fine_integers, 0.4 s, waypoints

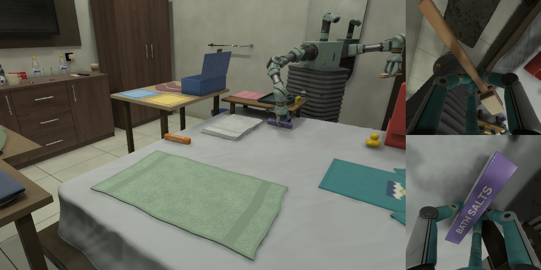R 311 -609 24, -14 29 -95, -41 85 32, 21, tips 0 -29 146, 6 12 139, -5 12 139. L 458 231 317, 0 0 -100, 100 0 0, 11, tips 0 18 146, 5 -10 142, -6 -10 142. Base. Camera 1578 -1807 597, -84 40 -37, 43 90 0
31140,-60862,2355,6715,-29552,-4932,2149,0,-2919,14572,566,1235,13927,-518,1242,13900,45848,23089,31663,-22211,-22212,-23,1067,0,1817,14582,492,-955,14223,-551,-963,14198,0,0,0

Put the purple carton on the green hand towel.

31400,-61459,2701,6716,-29547,-4958,664,0,574,12671,-1246,-887,12075,577,-1182,12641,45848,23090,31682,-22213,-22219,-19,1645,0,-1086,12879,-1701,950,12126,1551,939,12199,3,5,5
